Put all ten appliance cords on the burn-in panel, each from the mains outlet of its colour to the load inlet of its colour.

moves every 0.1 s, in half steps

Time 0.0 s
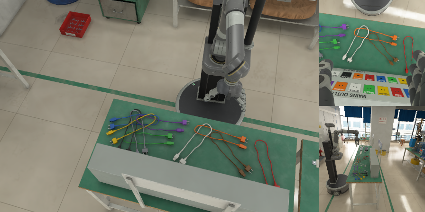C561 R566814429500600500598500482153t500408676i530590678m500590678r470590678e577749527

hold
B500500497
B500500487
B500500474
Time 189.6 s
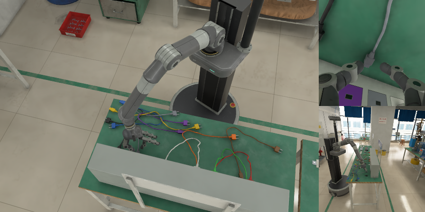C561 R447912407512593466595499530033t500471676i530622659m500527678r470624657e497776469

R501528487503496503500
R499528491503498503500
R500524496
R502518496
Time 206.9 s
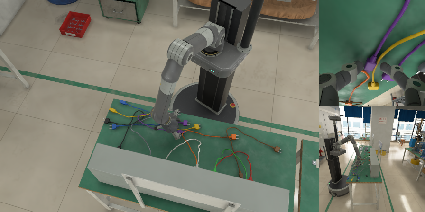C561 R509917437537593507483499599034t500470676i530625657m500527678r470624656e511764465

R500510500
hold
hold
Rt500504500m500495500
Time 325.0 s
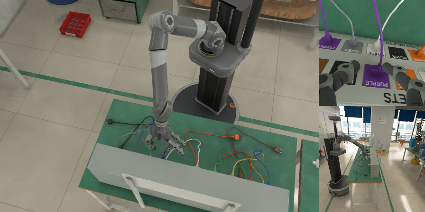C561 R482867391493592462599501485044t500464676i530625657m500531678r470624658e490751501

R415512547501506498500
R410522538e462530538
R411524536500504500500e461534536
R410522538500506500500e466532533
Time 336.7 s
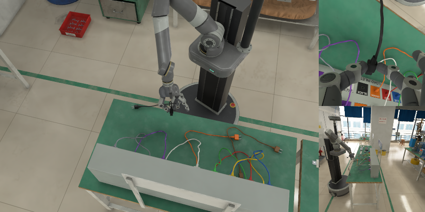C561 R501876454508593464598500521017t500479675i530590678m500519677r470591678e495740546

R525496493r500502499
Rt500517493i500502499m500475489r500502499
R500500500
hold
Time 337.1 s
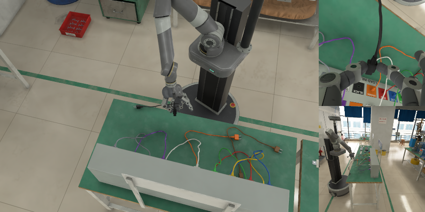C561 R504876453509593465597499522017t500479675i530593677m500519677r470593677e495739545

hold
hold
hold
hold
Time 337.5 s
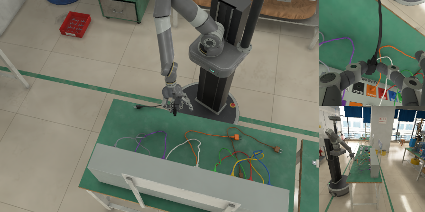C561 R504876453509593465597499522017t500479675i530594676m500519677r470594677e495739545

hold
hold
R500506485
R501512466
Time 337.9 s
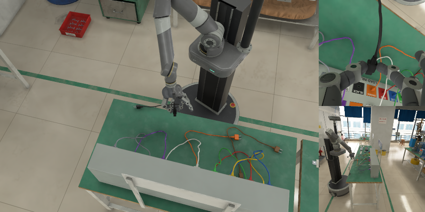C561 R504876452509593465598499522017t500479675i530594676m500519677r470594677e495739543

R504518443500504500500e486508435
R504522430500508500500e488508415
R505526417500512500500t500520491i500501500m500469485r500501500e488516406
R505530411500514500500t500525488m500463480e492522401
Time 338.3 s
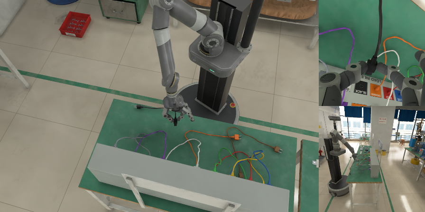C561 R505881437508593464599498517017t500479675i530594676m500519677r470594677e491742526

R507534407499516502500t500529485m500457475e501522394
R506534405499516502500t500532483m500453471e511522392
R505536406500514500500t500535481m500449467
R504540408500514500500m500449466
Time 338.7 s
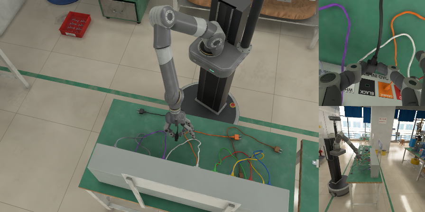C561 R507890416504593464600498506016t500480675i530595676m500519677r470595677e491749503

R511550422499514502500
R524556438499512502500e527534410
R538540442
R539514438
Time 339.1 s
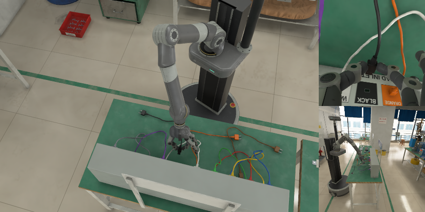C561 R512901401501593464600498497015t500480675i530595676m500519677r470595677e496758484

R523500440
R504498450t500534482m500451468
R495498470t500529486i500497501m500457475r500497501
Rt500524489i500493503m500463481r500494502
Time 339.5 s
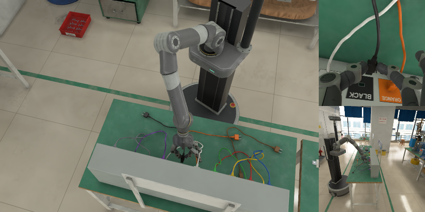C561 R514901390501593464600498498016t500480675i530594677m500519677r470594677e497762479

Rt500519492i500493503m500470486r500494502
Rt500516494i500497501m500475489r500497501
Ri500502499r500502499
Ri500504498r500504499
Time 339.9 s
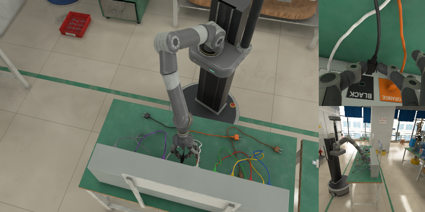C561 R514901390501593464600498498017t500479675i530589679m500519677r470589678e497762479

R500500500
R497502488498502499500i500503499r500503499
R490502472500504500500
R487502460499504502500
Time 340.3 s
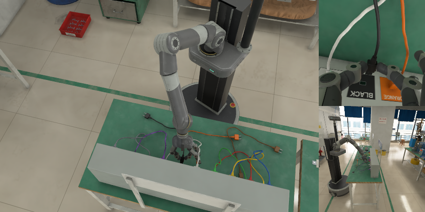C561 R513901387500593463600498496017t500479675i530593677m500519677r470594677e496764478

R485502453499506502500
R486502457
R488500462
R490498472
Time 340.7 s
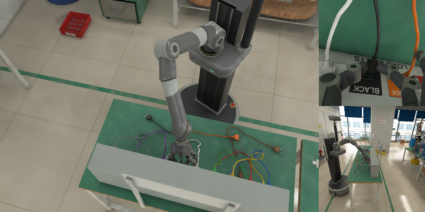C561 R510902378499593463600499494017t500479675i530594677m500519677r470594677e496770474

R494498478t500520492i500501499m500471487
R495500481t500523490m500466483
R494500482t500527487m500461478
R494498484t500530485m500456474
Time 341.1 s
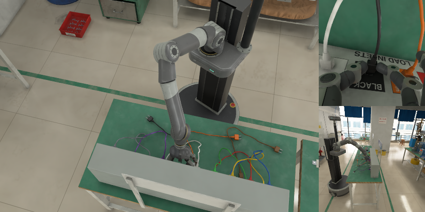C561 R509901374499593463600499494016t500480675i530596675m500519677r470594677e495773472

R494498482t500534482i500499501m500452469
R494500478497502501500t500535480m500449466
R494500478t500535481
R494498474
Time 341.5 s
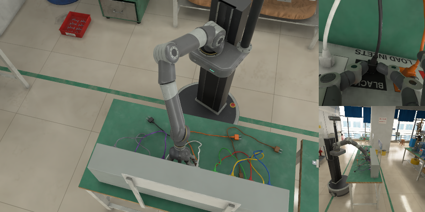C561 R509901372499593464600499494015t500481675i530597675m500519677r470594677e495774472

R492500468
R493500471
hold
hold
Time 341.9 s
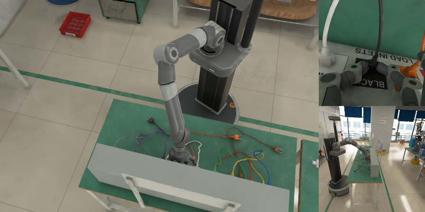C561 R508901371499593464600499494015t500481674i530598675m500519677r470594677e495776471

R498498488
R500500500t500533482m500449468r500501499e500492504
R501500503t500525488i500505498m500460478r500508496
Rt500508497i500517490m500484494r500519489
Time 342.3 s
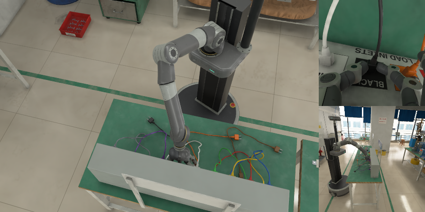C561 R509901371499593463600499495015t500480675i530599674m500519677r470596676e495775472

Rt500495501i500516490m500502500r500522486
Rt500493501i500518488m500505501
Rt500494501i500520484m500505501r500512491
R500498504t500493501i500512490m500506501
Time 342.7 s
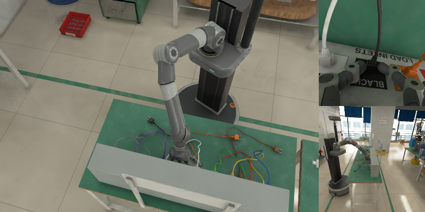C561 R509901371498593463600499493025t500475676i530622660m500523678r470618662e495774472

R506488526t500496500i500504497m500503500r500505496
R510480554500504500500t500498500i500502498r500504497
R508474573500518500500i500500499
R507474581500532500500m500501500e557412513
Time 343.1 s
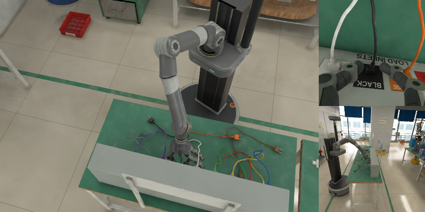C561 R510898381496593462599499487032t500471676i530625657m500526678r470625657e498764476

R498474586503540499500t500492500m500508500e573408512
R485474596503544499500i500501500e565420521
R478478597500548500500t500494500e538440533
R479482595500552500500e523456534
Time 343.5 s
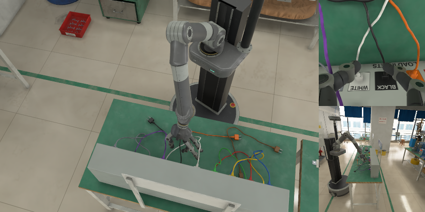C561 R507892402484592465590499456045t500465676i530626656m500533678r470625657e511746481

R492488586502558501500i500499501e523466523
R505494576502564501500
R513500577502566501500
R516504589502564501500
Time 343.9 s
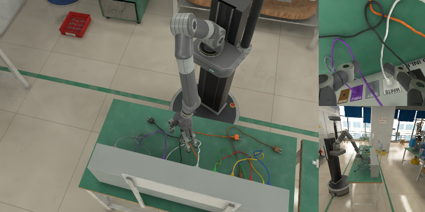C561 R506890420470593476560499420047t500464676i530625657m500534678r470625657e516740485

R499508595502562501500
R466516590501560498500
R436522573501560498500
R418526556502560501500
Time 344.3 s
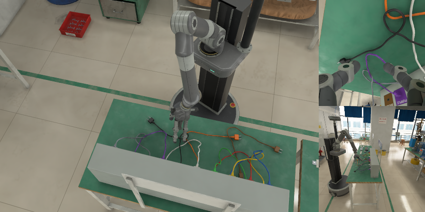C561 R500893440463593492517498401047t500464676i530625657m500534678r470625657e515740487

R410528544502560501500
R407528541502558501500
R407534539500558500500e444542504
R418544535500556500500e441550501
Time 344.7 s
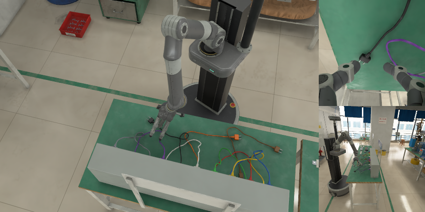C561 R479900450464593510471499404047t500464676i530625657m500534678r470625657e504747487

R440550524500544500500
R464548513499530502500
R484536506501516503500
R497516501
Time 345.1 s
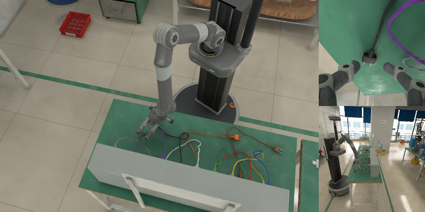C561 R470910454467592519448500415047t500464676i530625657m500534678r470625657e496757484

R500502500500500500500
hold
hold
R497510503498498499500
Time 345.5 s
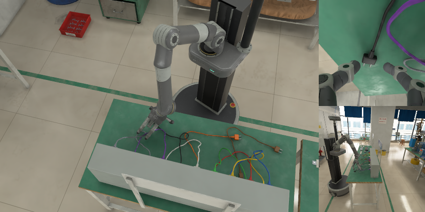C561 R470910454467592519448500415047t500464676i530625657m500534678r470625657e496758484

R494520508
R493526512498498499500
R494526508498498499500
R497524503
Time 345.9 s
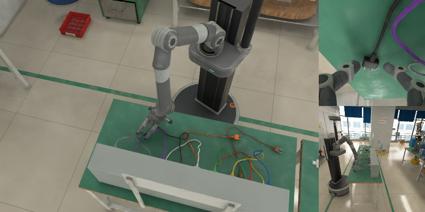C561 R469915455468593518449499414047t500464676i530625657m500534678r470625657e494761483

R499518502
R499510502
hold
hold
Rt500505500m500495500
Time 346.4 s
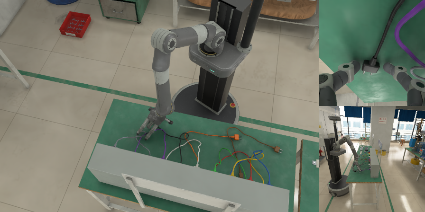C561 R469918456468593518449499414047t500464676i530625657m500534678r470625657e493763482

hold
Rm500495500
Rt500505500m500495500
Rt500505500m500495500
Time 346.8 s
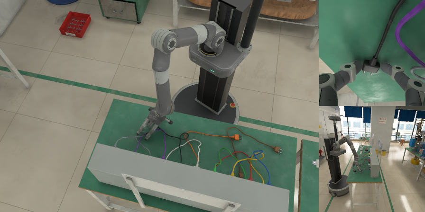C561 R469918456468593518449499414037t500468676i530625657m500528678r470625657e493763483

Rt500505500m500495500
Rt500506498i500499501m500490497r500499501
Rt500521493i500496503m500469487r500494505
Rt500534485i500493506m500452473r500493506
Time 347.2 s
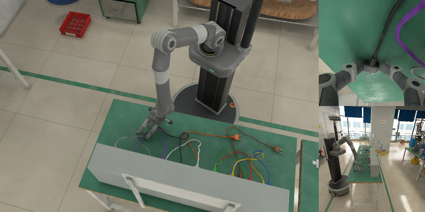C561 R469918456468593518449499414031t500470676i530622659m500524677r470622660e493763483

Rt500537482i500493506m500448468r500493506
R500494500t500538482i500492506m500448469r500492506
R500478500t500535484i500492506m500450471r500492506
R500458500t500529488i500492506m500457478r500492506
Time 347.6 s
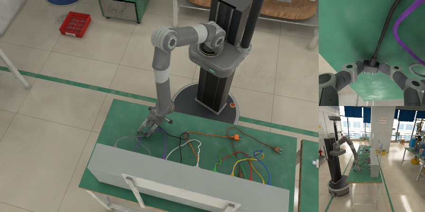C561 R469915456468593518449499414030t500472675i530613667m500524677r470612667e494761483

R500440500t500524491i500492505m500463483r500492505e513456531
R498428499t500519494i500492505m500471489r500492505
R500422500t500521493m500468487r500492505
R500428500t500525491i500494503m500463483r500493504
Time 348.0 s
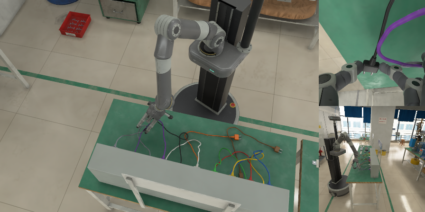C561 R469899456467593517450498414031t500471675i530604672m500525678r470603673e498750491

R500444500t500529489i500496502m500458479r500496502
R500466500t500532486i500497502m500453474
Rt500535484i500497501m500449470r500499500
Rt500537483i500498501m500447468r500498501
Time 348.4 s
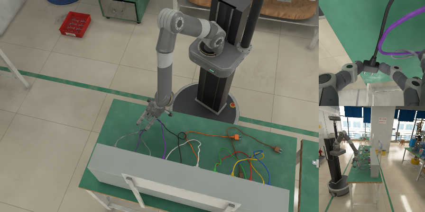C561 R469892456468593517449499414030t500472675i530599675m500524677r470599675e502744495

Rr500497501
Ri500498501
R500494500
R499480497i500499500r500498501
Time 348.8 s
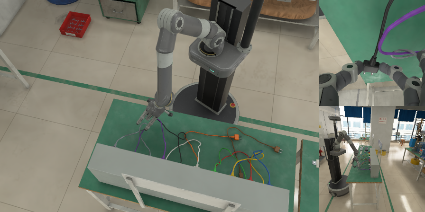C561 R469892456468593518449499414030t500472675i530597676m500525677r470596676e502744495

R500462496500494500500
R500448494500474500500i500499500
R501438492500454500500e532454548
R503430488500442500500e537450557
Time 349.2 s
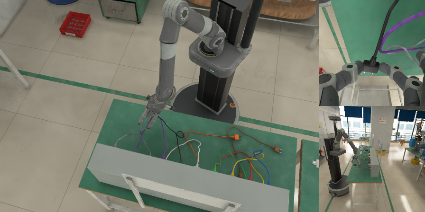C561 R469879454464593509472499404030t500472675i530596676m500525677r470595677e507736502

R501430483500436500500
R502436468500434500500
R502446455501434498500
R501464442501434498500
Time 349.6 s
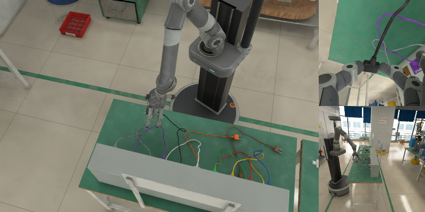C561 R469866445464593491523499403030t500472675i530596676m500525677r470595677e515728513

R498480432500436500500
R499490426500434500500
R501498426500434500500e445530516
R501500426498434499500
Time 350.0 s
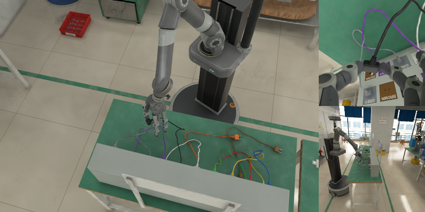C561 R470864429473593475567499426030t500472675i530596676m500525677r470595677e507731516

R499502426498434499500
R499506426498434499500
R498512428498434499500
R496520433498436499500
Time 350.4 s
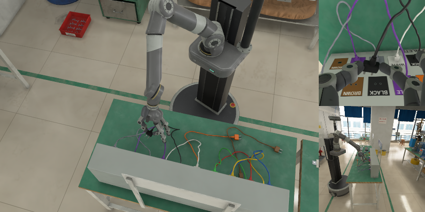C561 R470866412489593465595499468030t500472675i530596676m500525677r470595677e491744518

R497526440498442499500
R498530454498456499500
R499526471499472502500
R499514487499488502500
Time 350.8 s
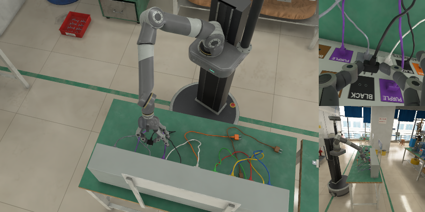C561 R470872403500593464600498496030t500472675i530596676m500525677r470595677e479760515

Rt500534484i500498501m500450471r500499500
Rt500529488i500494502m500457478r500496501
Rt500523491i500492503m500464483r500494502
R499500497t500518494m500471489r500494502
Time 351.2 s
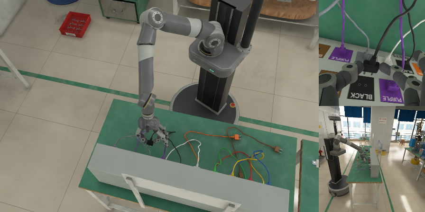C561 R470872403500593463600498496030t500472675i530589678m500525678r470590678e479760515

R494500482t500517495i500499500m500473490r500499501
R493502466500502500500i500503499r500503499
R490502457500504500500i500505498m500473489r500504498
R487500453502504501500
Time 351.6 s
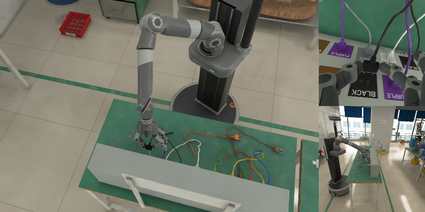C561 R468872395499593463600498494031t500471676i530592677m500525678r470592677e479763510

R487500458502504501500
R491500466t500518494i500502499r500502499e498520475
R493498475
R495498481
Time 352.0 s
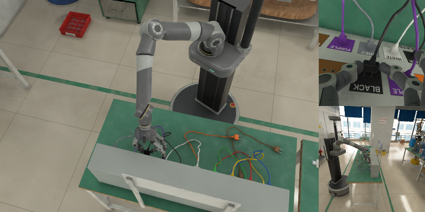C561 R466873389499593464600498493031t500471676i530594676m500525678r470593676e478767503

R495500481
R494500482t500520493m500470488r500501500
R494500482t500524491m500465484
R494498478t500527489m500460480
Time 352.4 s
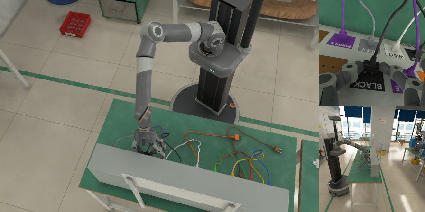C561 R465872385499593464600499493030t500472675i530595676m500525678r470595676e479769500

R493500475t500530487m500455476
R493500475497502501500t500534485m500451472
R492500473t500536483m500446468
R492500468
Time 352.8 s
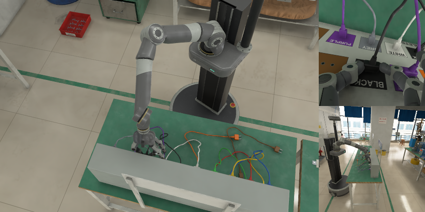C561 R464873383499593464600498494029t500473675i530596675m500525677r470594676e479771498

R493500471
hold
hold
hold
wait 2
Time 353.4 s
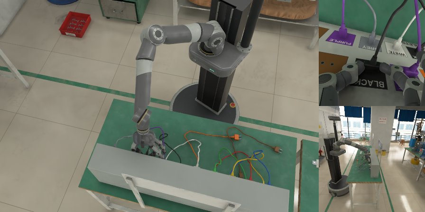C561 R464873383500594465600498494029t500473675i530596675m500526677r470594676e479771497

R498500488
R502500501i500499501m500447468
R503500503t500527489i500506497m500458479r500508496
R502500501t500509497i500516491m500483494r500520489
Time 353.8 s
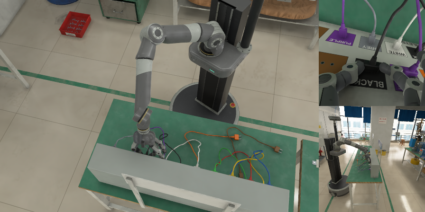C561 R464873383499593464600499494030t500473675i530598675m500525678r470596675e479770499

R503500499500502500500t500497501i500522487m500502500r500522487
Rt500495501i500521486m500505500r500519487
Rt500496501i500517486m500505500r500513490
R501496503t500494500i500506494m500506500
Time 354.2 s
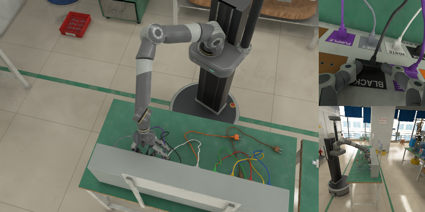C561 R465873383499593464600498493038t500468676i530620661m500529678r470621660e479770498

R510478517t500495500i500503497
R524458530500498500500t500498500m500502500
R550452536500492500500i500503497
R575460534500486500500t500499500i500503497m500501500
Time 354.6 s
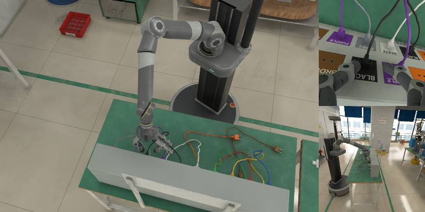C561 R471865389500593463600499496046t500464676i530618663m500533678r470625657e481762504

R592478524500482500500i500503497e514466523
R600492516500482500500i500503497e513476510
R602500511501482498500
R603502509501482498500i500505496
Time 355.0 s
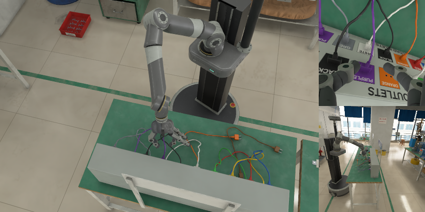C561 R492862393504593463600499509047t500464676i530616665m500534678r470625657e485755507

R605502508500480500500i500506495
R605502510500480500500i500505496
R605500510501482498500i500505496
R603500509501482498500i500505496
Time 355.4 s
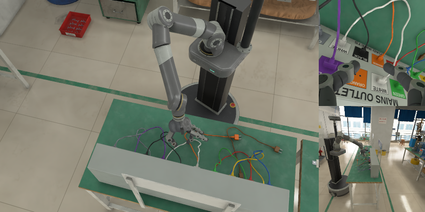C561 R515863395509593464597499523047t500464676i530620661m500534678r470625657e490750504

R603502509500482500500i500505496e518492479
R605502510500482500500e519494475
R603500509501482498500e522492473
R603500509501480498500i500502498e524492469
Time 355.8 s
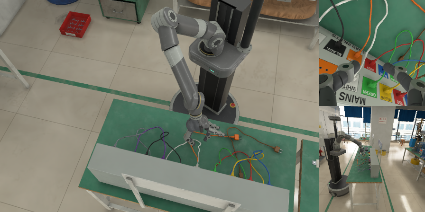C561 R538863398514593466593499536047t500464676i530623659m500534678r470625657e495748499

R605502510500480500500e525494467
R605502510500482500500e528496464
R603502509501482498500
R603500509501482498500
